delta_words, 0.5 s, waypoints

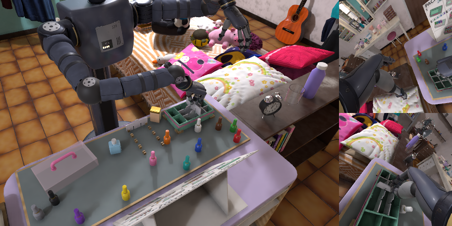R 127 737 867, 3 100 4, 89 -4 46, 0, tips 15 40 125, 24 52 126, 6 55 125, -10 43 56, -22 42 51. L 264 492 948, 0 100 0, -67 0 74, 96, tips 15 12 123, 21 -106 124, 4 -106 125, -13 -107 122, -28 -104 102. Base. Camera 831, 2 68 73, 100 -3 0

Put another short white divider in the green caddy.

R down 15 tipaway 0t503511497i498493498m500497498r500500500l500500500 L right 0 B500500500
